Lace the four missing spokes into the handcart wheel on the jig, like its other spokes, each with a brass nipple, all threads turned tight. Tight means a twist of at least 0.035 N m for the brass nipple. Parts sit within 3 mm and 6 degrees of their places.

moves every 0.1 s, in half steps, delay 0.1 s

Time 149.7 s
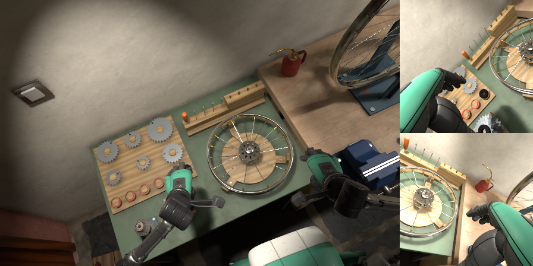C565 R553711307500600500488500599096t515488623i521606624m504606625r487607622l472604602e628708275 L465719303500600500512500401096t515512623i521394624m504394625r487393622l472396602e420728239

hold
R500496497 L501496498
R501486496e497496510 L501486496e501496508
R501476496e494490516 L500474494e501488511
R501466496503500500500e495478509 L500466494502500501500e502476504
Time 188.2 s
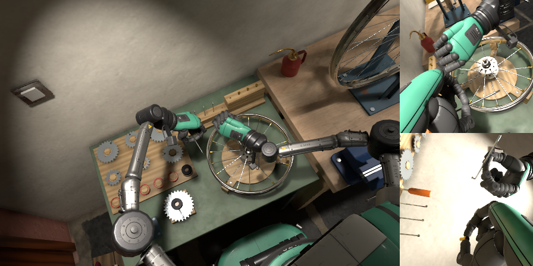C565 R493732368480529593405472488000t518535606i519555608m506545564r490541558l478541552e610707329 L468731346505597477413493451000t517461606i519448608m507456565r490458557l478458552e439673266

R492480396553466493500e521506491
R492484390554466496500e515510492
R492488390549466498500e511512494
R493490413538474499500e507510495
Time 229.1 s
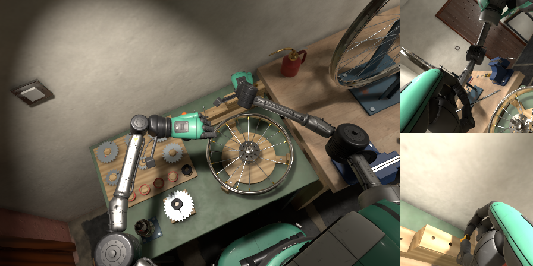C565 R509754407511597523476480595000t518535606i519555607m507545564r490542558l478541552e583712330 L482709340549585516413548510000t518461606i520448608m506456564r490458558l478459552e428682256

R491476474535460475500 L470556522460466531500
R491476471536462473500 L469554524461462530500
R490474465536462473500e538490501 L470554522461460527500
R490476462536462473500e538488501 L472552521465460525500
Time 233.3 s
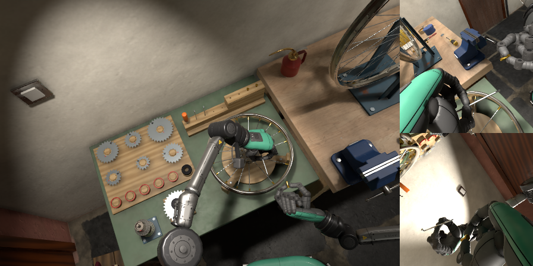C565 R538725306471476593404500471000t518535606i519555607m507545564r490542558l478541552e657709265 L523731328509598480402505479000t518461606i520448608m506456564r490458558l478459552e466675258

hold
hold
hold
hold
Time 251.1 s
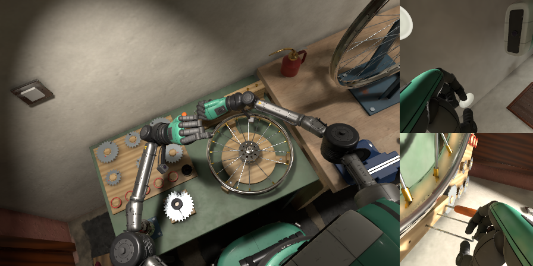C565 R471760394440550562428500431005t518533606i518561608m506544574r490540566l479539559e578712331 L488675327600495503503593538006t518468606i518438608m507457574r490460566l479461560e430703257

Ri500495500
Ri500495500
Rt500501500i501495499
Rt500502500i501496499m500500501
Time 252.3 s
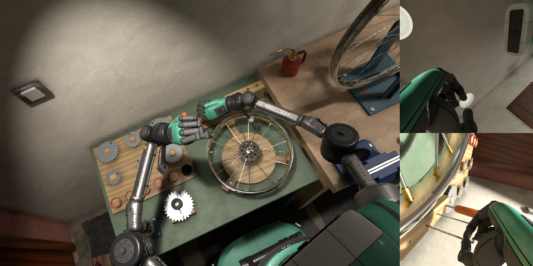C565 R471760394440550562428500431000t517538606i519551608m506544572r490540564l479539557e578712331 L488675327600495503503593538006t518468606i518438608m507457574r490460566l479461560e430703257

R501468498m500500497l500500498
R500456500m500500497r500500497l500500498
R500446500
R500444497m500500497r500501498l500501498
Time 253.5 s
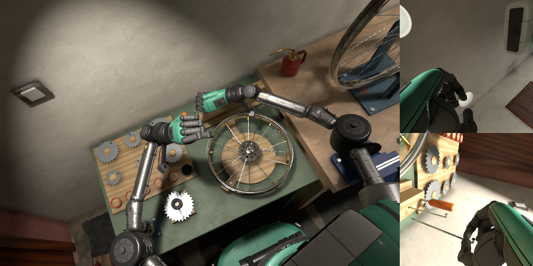C565 R471744393440549563426494433000t517538606i519551608m506544565r490541558l478541552e583704334 L489675328600497503502593537006t518468606i518438608m507457574r490460566l479461560e431702258

R511448481470522541500 L507498501
R512438474465522544500
R515432468462520544500
R518424460458512543500
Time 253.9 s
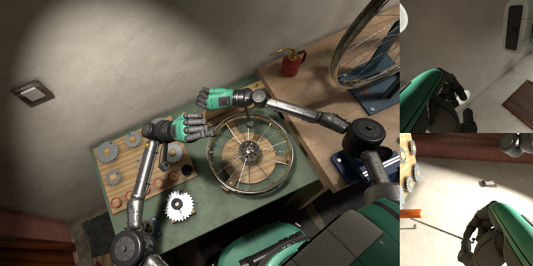C565 R473732389436546562424457452000t517538606i519551608m506544565r490541558l478541552e594709333 L491675328600500502500593537006t518468606i518438608m507457574r490460566l479461560e431701259

R521418454456504542500
R526414446459492541500
R529412438463480540500
R531414437469468539500
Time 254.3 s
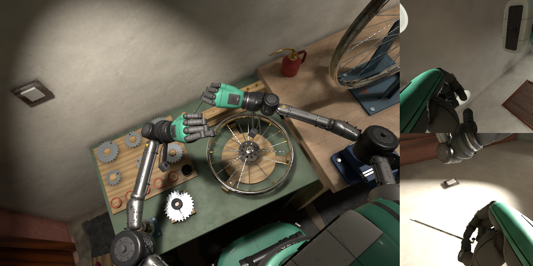C565 R478714377422542547442424471000t517538606i519551608m506544565r490541558l478541552e604716329 L490675328600499502500593537006t518468606i518438608m507457574r490460566l479461560e431701259

R531416437476458537500
R529422435483454535500
R528428437487450536500
R525436440493450539500
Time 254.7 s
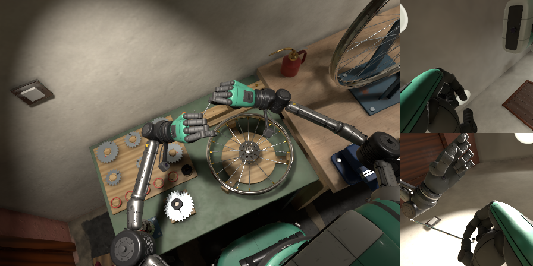C565 R483698364406527519468409473000t517538606i519551608m506544565r490541558l478541552e608721326 L491675328600499502500593537006t518468606i518438608m507457574r490460566l479461560e431701259

R523442443496450539500
R521446444499448538500
R520448446501448538500
R517450446503450539500
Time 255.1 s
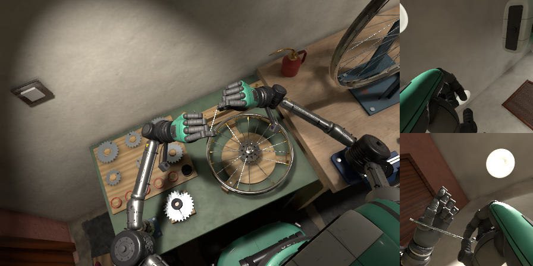C565 R489682349403496478510405472000t517538606i519551608m506544565r490541558l478541552e601724326 L491675328600500502500593537006t518468606i518438608m507457574r490460566l479461560e431701259

R516454448504454538500
R511464457505462531500
R506474471503472521500
R503486484501486511500
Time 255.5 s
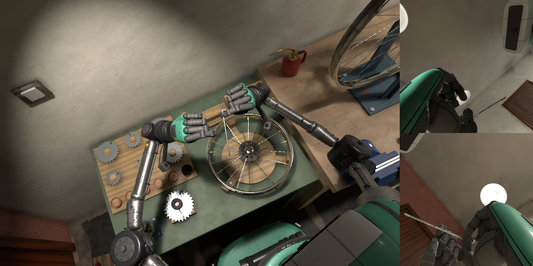C565 R493672338417475450541412477000t517538606i519551608m506544565r490541558l478541552e588725326 L490675328600499502500593537006t518468606i518438608m507457574r490460566l479461560e431701259

hold
hold
hold
R500500500
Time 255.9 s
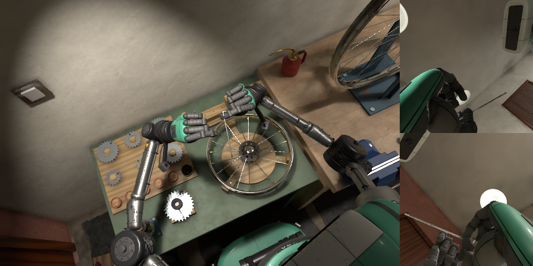C565 R493671337420472447544413479000t517538606i519551608m506544565r490541558l478541552e585724326 L491675328600500502500593537006t518468606i518438608m507457574r490460566l479461560e431701259

hold
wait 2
L513502500503508500500
L524502500506516500500
L520502501506514500500
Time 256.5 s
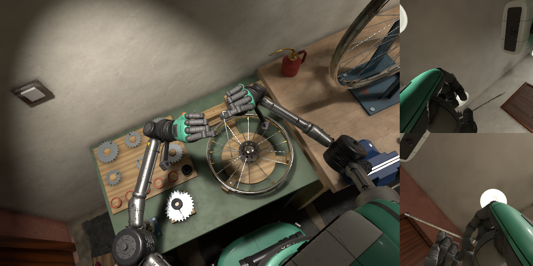C565 R493671337420472447544413479000t517538606i519551608m506544565r490541558l478541552e585724326 L492676328600499498501592538006t518468606i518438608m507457574r490460566l479461560e432702260

hold
hold
hold
hold
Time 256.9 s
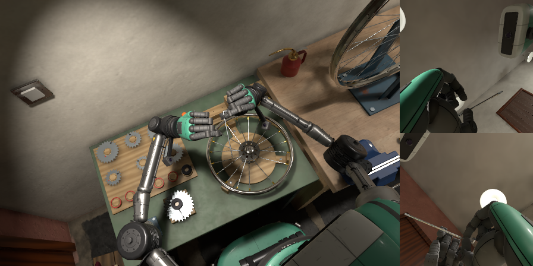C565 R493671337420472447544413479000t517538606i519551608m506544565r490541558l478541552e585724326 L494676328600499494503592540006t518468606i518438608m507457574r490460566l479461560e435702263

hold
L514500499
L525500498
L524498497
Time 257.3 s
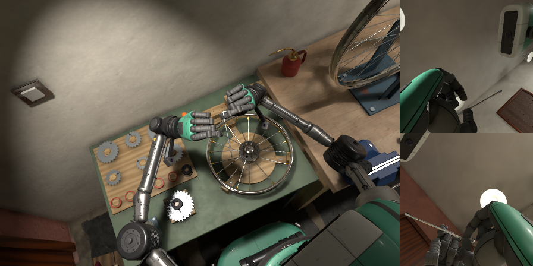C565 R493671337420472447544413479000t517538606i519551608m506544565r490541558l478541552e585724326 L496676328600499494503592540006t518468606i518438608m507457574r490460566l479461560e435702263

L517498499502498501500
L510500498
L503500500
hold
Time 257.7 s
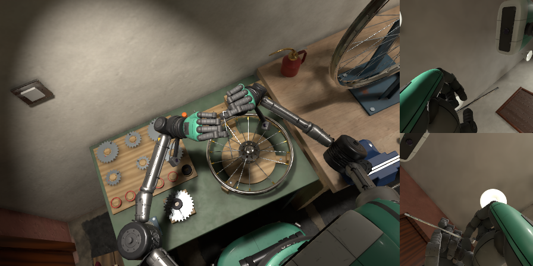C565 R493671337420472447544413479000t517538606i519551608m506544565r490541558l478541552e585724326 L499676327600500494503591540006t518468606i518438608m507457574r490460566l479461560e435702263

Rt500503500i501495497r500501499
Lt500497500i501503500
Lt500495500i501505500
Li501505500
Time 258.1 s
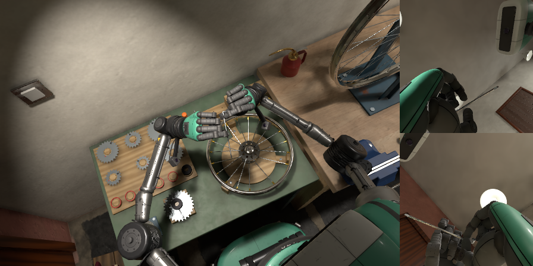C565 R493671337420472447544413479000t517538607i519551608m506544565r490542557l478541552e585724326 L499676328600500494502591540004t518467606i518439608m507457574r490460566l479461560e435702264

Li500505500
Li500505500
Lt500499500i501505500
Lt500498500i501504499
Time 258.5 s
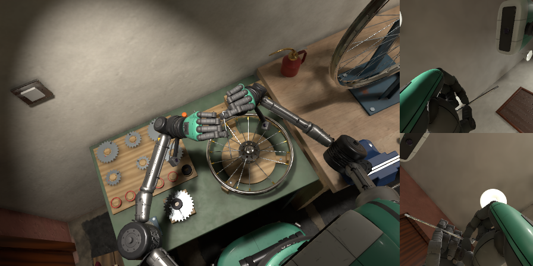C565 R493671337420472447544413479000t517538607i519551608m506544565r490542557l478541552e585724326 L499676328600500494502591540000t518463606i519445608m507457574r490460566l479461560e435702264

Lt500497500
Lt500500499
Lt500498498i500503498m500500498r500500498l500500498
Li500504498m500500497r500500497
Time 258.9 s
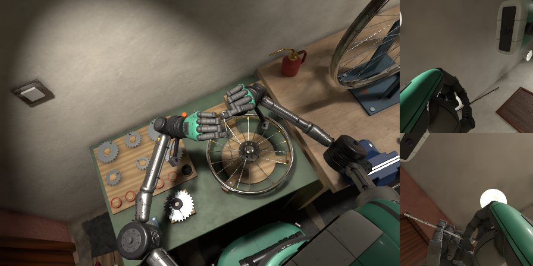C565 R493671337420472447544413479000t517538607i519551608m506544565r490542557l478541552e585724326 L499676328600500494502591540000t518462606i519448608m507456574r490460566l479461560e435702264

Lt500496498m500500497l501500497
Lm500500497r500500497
Lm500500497r500500497l501499498
Li501503498m500500497l500500498
Ri501496497 Lm500500497r500500497l500500498
Rt500501500i500499499 Lm500500497l500500498
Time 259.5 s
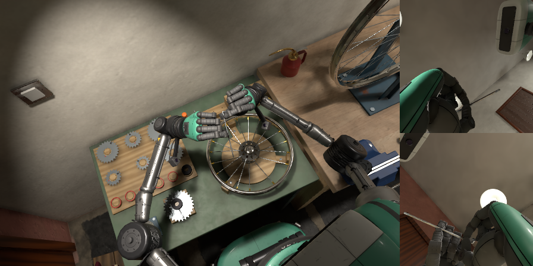C565 R493671337420472447544413479000t517538607i519551608m506544565r490542557l478541552e585724326 L499676328600500494502591540000t517462606i519449608m507456569r490460562l479460556e435702264

Rt500499500i500501500
Rt500498500 Lm500499498r500499498l500499498
Rt500497500i500502500
Rt500497500i500503500
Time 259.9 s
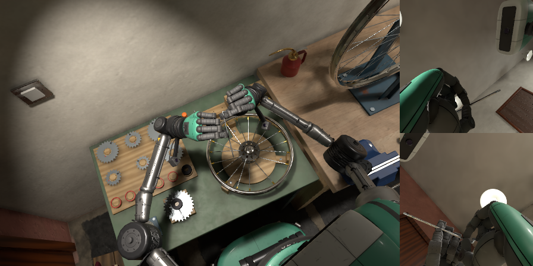C565 R493671337420472447544413479000t517538607i519552608m506544565r490542557l478541552e585724326 L499676328600500494502591540000t517462606i520449608m507456566r490460559l479460553e435702264

Rt500494500i499507500m500500502r500499501l500499501 Lr500499499l500499500
Rt500490500i498512500m500501504r500500502l501498503
Rt500492500m500500506r500498506l501497503
Rt500497500m500500502l500499505
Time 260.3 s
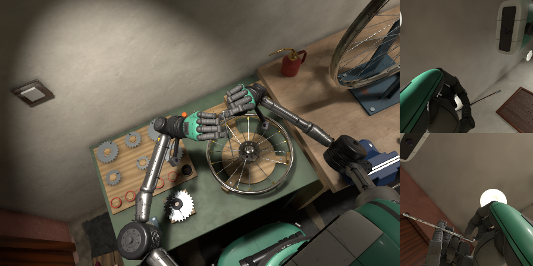C565 R493671337420472447544413479009t517529607i518562608m506545568r490542559l479540554e585724326 L499676328600500494502591540000t517462606i520449608m507455565r490458557l478459552e435702264

Rm500500502r500500504l500500504
Ri500501499m500499504r500500502
Rr500500502l501500502
Rr500500502
